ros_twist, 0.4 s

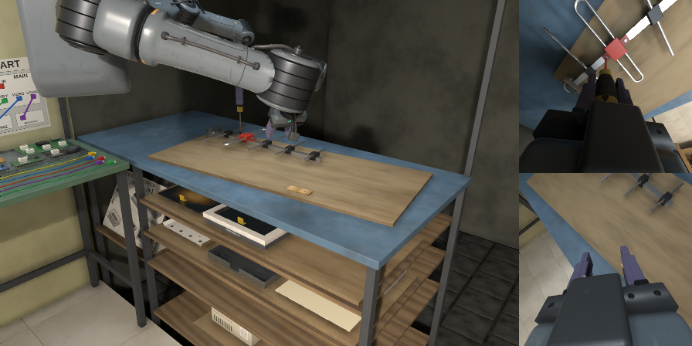R 501 91 211, 0 71 -71, 100 0 0, 50. L 537 635 192, 0 0 -100, -35 -94 0, 33. Base. Camera 66 -1032 568, 29 88 -38, 95 -32 0

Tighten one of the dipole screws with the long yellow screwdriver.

right_twist: {linear: {x: 0.000, y: 0.000, z: 0.000}, angular: {x: 0.00, y: 0.00, z: 0.00}}
right_gripper: {position: 0.050}
left_twist: {linear: {x: -0.001, y: 0.002, z: 0.021}, angular: {x: 0.00, y: -0.01, z: 1.26}}
left_gripper: {position: 0.023}
cmd_vel: {linear: {x: 0.000, y: 0.000}, angular: {z: 0.000}}
